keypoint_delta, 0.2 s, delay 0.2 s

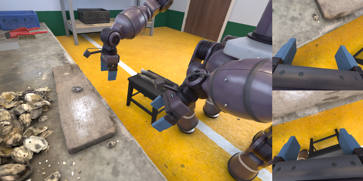R -117 361 671, -10 99 -4, -48 -1 88, 94. L 93 353 378, -64 77 2, 4 0 100, 94. Camera 517, 3 56 83, 100 -6 0

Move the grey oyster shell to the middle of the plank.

done
